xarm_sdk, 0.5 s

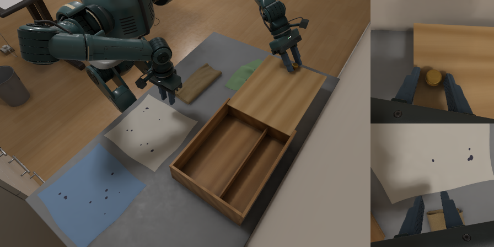R 407 -183 86, -1 1 -100, -100 2 1, 28. L 704 211 98, 65 -15 -75, -24 -97 -1, 40. Base. Camera 851 -591 739, -40 44 -80, 79 61 -6
right.set_servo_cartesian([407.2, -183.3, 85.6, 179.6, 0.5, -91.1])
right.set_gripper_position(220)
left.set_servo_cartesian([703.9, 211.1, 97.6, -179.4, -41.8, -14.2])
left.set_gripper_position(311)
base.move(0.0, 0.0, 0.0)

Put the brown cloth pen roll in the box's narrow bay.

right.set_servo_cartesian([406.3, -179.5, 84.8, 179.6, 0.5, -91.1])
left.set_servo_cartesian([689.3, 213.1, 113.3, -179.7, -41.4, -13.5])
left.set_gripper_position(266)
base.move(-0.1, 0.0, 0.0)
